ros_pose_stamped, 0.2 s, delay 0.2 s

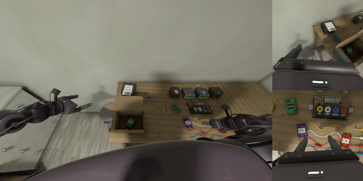R 237 -543 907, 33 0 -94, -1 -100 0, 72. L 476 265 1044, 58 -50 -64, -65 -76 0, 110. Base. Head -10 53. Camera 126 -14 1547, 59 -11 -80, -18 -98 0
right_pose: {position: {x: 0.2367, y: -0.5433, z: 0.9074}, orientation: {x: 0.986, y: -0.005, z: 0.169, w: 0.001}}
right_gripper: {position: 0.0722}
left_pose: {position: {x: 0.4759, y: 0.2650, z: 1.0436}, orientation: {x: 0.849, y: -0.314, z: 0.399, w: 0.147}}
left_gripper: {position: 0.1100}
base: {forward: 0.0000, left: 0.0000, turn_left: 0.000}
head: {pan: -0.179, tilt: 0.929}

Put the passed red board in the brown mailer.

right_pose: {position: {x: 0.2093, y: -0.6406, z: 0.8887}, orientation: {x: 0.980, y: -0.102, z: 0.171, w: 0.020}}
left_pose: {position: {x: 0.4759, y: 0.2648, z: 1.0437}, orientation: {x: 0.849, y: -0.314, z: 0.399, w: 0.147}}
